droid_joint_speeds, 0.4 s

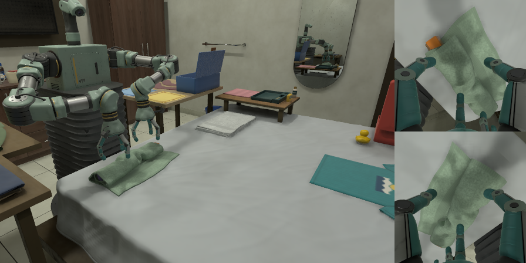R joints 69 39 -79 109 103 -110 -78, 483 -176 120, 11 1 -99, -99 -3 -11, 100, tips 0 -58 147, 50 29 147, -51 29 146. L joints 88 18 -106 105 -129 89 66, 459 35 119, 10 1 -100, 99 3 10, 102, tips 0 58 146, 51 -30 147, -52 -30 146. Torso joints 255. Base. Camera 1279 -788 597, -50 78 -37, 84 54 0

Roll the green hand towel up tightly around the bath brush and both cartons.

[0.00, 0.00, 0.00, 0.00, 0.00, 0.00, 0.00, 0.29, 0.000, 0.000, 0.000, 0.000, 0.000, 0.000, 0.000, 0.000, 0.000, 0.00, 0.01, 0.00, 0.01, -0.01, 0.00, 0.01, 0.29, 0.000, 0.000, 0.000, 0.000, 0.000, 0.000, 0.000, 0.000, 0.000, 0.000, 0.000, 0.000, 0.000]
